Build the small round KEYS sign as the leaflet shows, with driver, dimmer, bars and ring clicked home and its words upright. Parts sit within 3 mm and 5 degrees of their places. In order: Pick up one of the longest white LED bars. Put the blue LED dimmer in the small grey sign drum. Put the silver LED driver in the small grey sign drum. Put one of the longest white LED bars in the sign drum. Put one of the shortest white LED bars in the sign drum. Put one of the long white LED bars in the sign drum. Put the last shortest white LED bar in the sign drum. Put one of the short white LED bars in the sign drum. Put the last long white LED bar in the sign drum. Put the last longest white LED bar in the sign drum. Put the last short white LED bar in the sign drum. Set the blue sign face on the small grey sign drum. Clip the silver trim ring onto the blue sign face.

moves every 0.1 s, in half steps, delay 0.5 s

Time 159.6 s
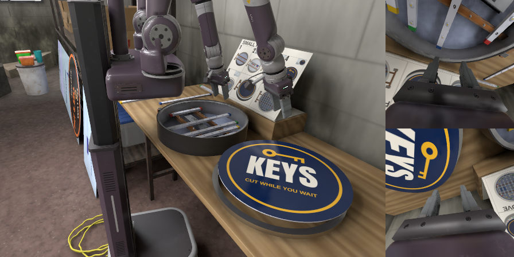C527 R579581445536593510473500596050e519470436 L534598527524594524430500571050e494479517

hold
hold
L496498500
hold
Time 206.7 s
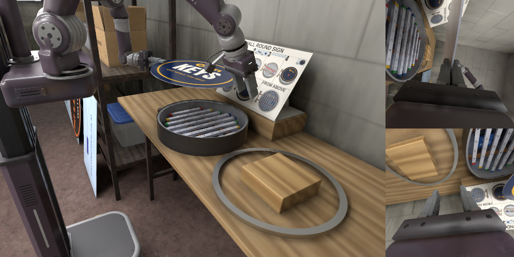C527 R545561434539590522451500587050e464473425 L470566534583498445498400501008e411503557

L506570504496504495500
L501536502
L498510501
hold
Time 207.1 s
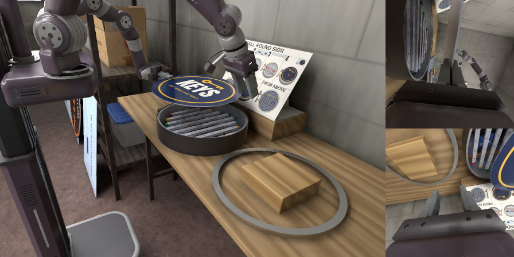C527 R545561435539590521451500587050e464473425 L476585537569495428496400503008e416524560

hold
hold
R483502527500496500500 L495510498497506499500
R465506556500490500540 L491524499499512503500
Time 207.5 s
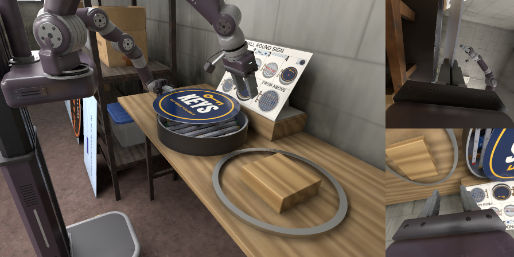C527 R545561435539590521451500587050e464472425 L478600539565494424495400504008e415545559

R453506579500486500540 L489526500499510503500
R447508590500486500523 L494520502500502500500
R444510593500484500500 L496518500499498498500
R444510593501484502500 L497518499503498503516
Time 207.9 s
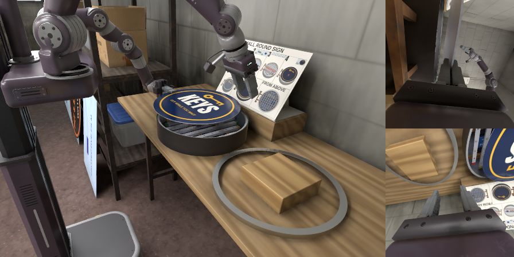C527 R545561435539590521451500587050e464473425 L478601539564494424495400504008e415545559

R446510592501484502500 L497512499
R446510592501484502500 L494502502
R446512592501484502500 L478500525
R446512592500484500500 L462498549500498500500
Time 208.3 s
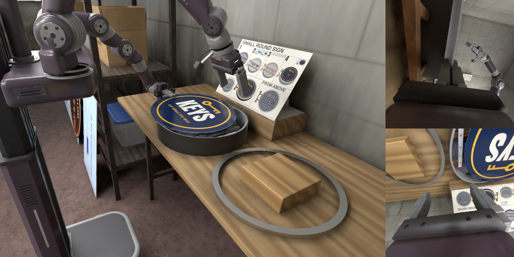C527 R536563452536590524443501582094e459470431 L477607539559498419499400502008e414551558

R445512595500482500500 L456494560501490506500
R444516593501482502500 L462488553502478514526
R447524590503484501500 L478484535503462523500
R450532586503486501500 L493482518504452531500
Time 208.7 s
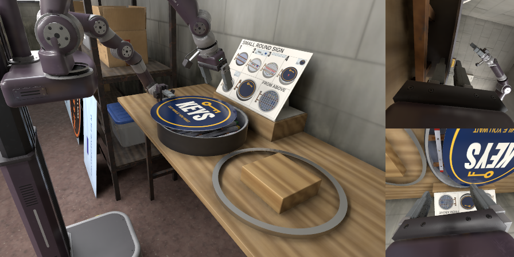C527 R523566474532590528433500574094e454469441 L475609541560500420501400500024e412553559

R451540584503486501500 L498480510504448535500
R452546581500486500500 L497480508504448535500
R454552580500486500500 L494482507503448533500
R456554580501486502500 L492482508503448533500
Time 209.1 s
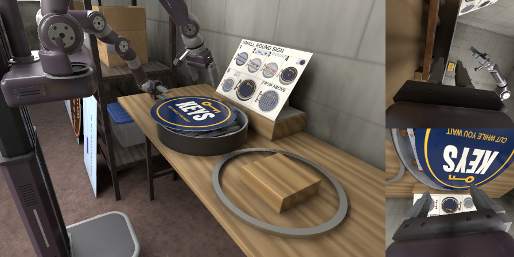C527 R512570494528591532424501565094e452470450 L468607552572507431510400500050e407543566

R455556578503486501500 L492482508501448534500
R459556572502486499500 L492482508498448531500
R470556552502490499500 L490482507490448528500
R484550529 L490484507482448525500
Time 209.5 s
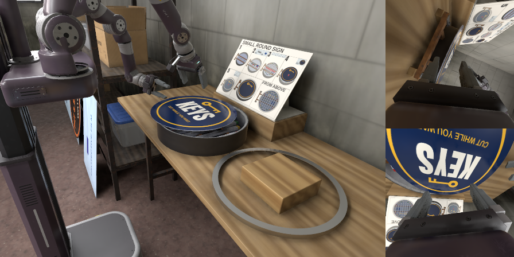C527 R503579510525591533419501559094e452475459 L468604554587526458531405505050e406525565

R493532509 L492484506478446525500
L493484505475446524500
R499498498 L493484503477446523500
L490484502477446523500
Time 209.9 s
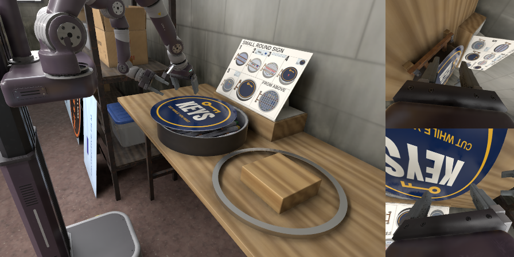C527 R494591526522591536414501550094e451485470 L466601556587548492549415521050e409506557

L488486503478446525500
L490484502477446523500
L491484499471446514500
L493482499468448507500
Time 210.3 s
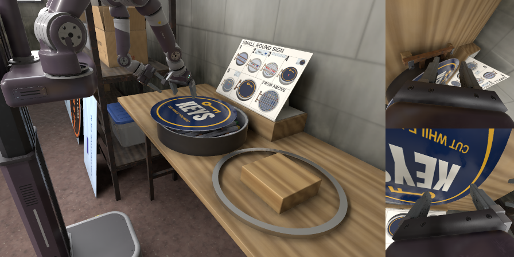C527 R493597528521591536413500550094e451491474 L463599557575564515549431553050e413494546

L491482499468448501500
L490482498467446499500
L490482496466446497500
L490482496466448497500
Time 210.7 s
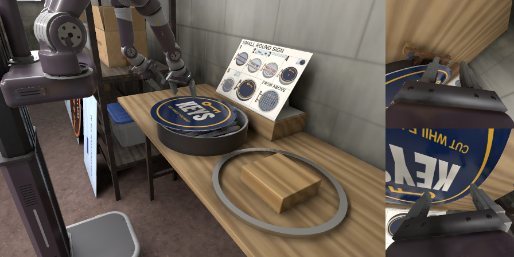C527 R493597528521591537413500550094e451491473 L460596558554579529533449580050e415483536

L491482495469448498500
L491484495469450498500
L491486495473458498500
L492488497480468500500
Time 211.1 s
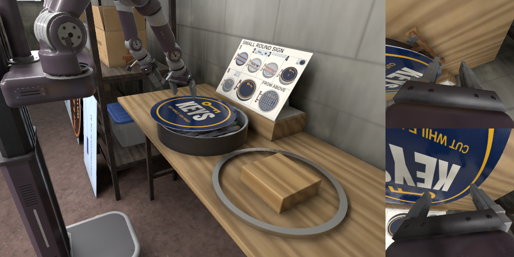C527 R493597528521591537413500550094e451491473 L457593558542587527498471596050e414477533

L495492498489482500500e497496503
Le499500503
hold
hold
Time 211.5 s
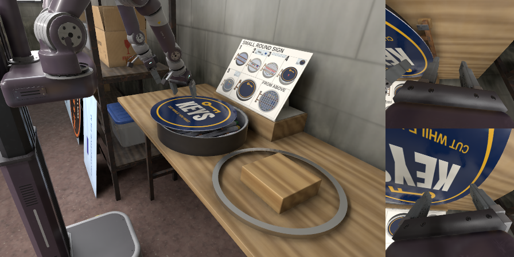C527 R493597528521591537413500550094e451491473 L456590557534592521461494592050e412473532

hold
hold
R499500498 L499500498
L498502496
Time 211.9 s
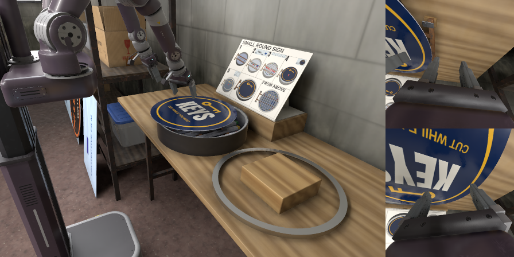C527 R493597528521591537413500550094e451491473 L455589557532593518451500587050e410472533

hold
hold
R498498496 L499498498499500498500
Re501502497 Le499502503
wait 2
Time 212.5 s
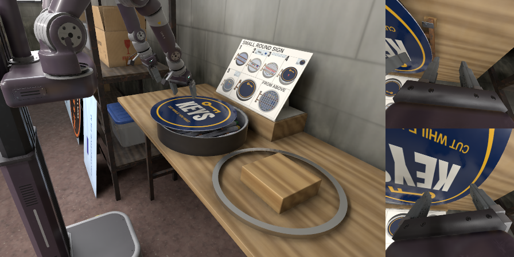C527 R493597528521591537413500550094e451492473 L455589556532593518451500587050e410472532

R493522505
R489542509
R488546507
R493534503
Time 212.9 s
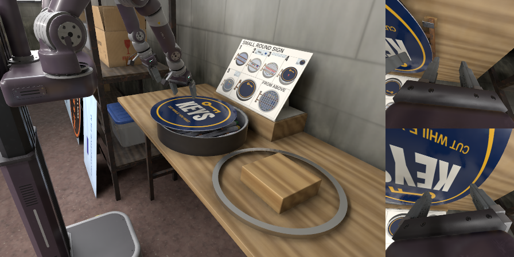C527 R493597528521591537413500550094e451492473 L455589556532593518451500587050e410473532

R496524500
R500518496
R508510483
R520512470
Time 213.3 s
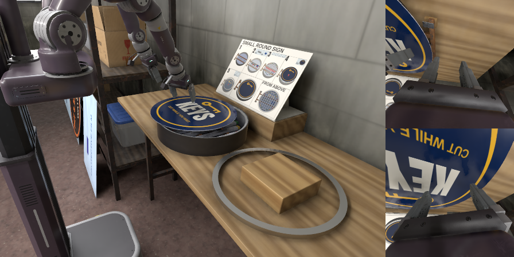C527 R492603529521591536413500550094e451495475 L455589556532593518451500587050e410472533

R527512462
R528512458
R527512456
R523512458
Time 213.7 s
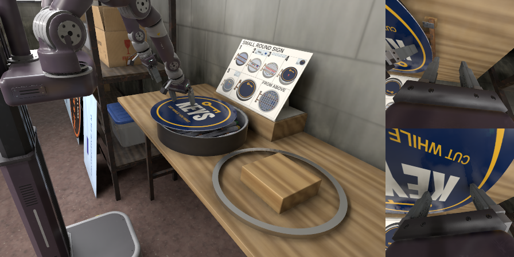C527 R492607529521590537413500550093e451500475 L455589556533593518451500587050e410472533

R514512470
hold
R499512492
hold
